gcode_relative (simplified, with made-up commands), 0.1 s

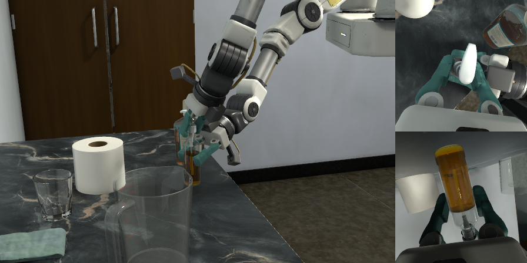R 520 304 66, 59 70 -40, -77 64 0, 33. L 520 303 130, 43 -35 -83, -64 -77 -1, 21. Camera 419 1305 417, 8 -96 -28, -100 -8 -2

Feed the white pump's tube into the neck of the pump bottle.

T1 G91 G1 X0.0 Y0.0 Z0.0 A0.0 B0.0 C0.0 S23.6
T2 G91 G1 X0.4 Y-0.3 Z-2.3 A0.0 B0.0 C0.0 S0.0
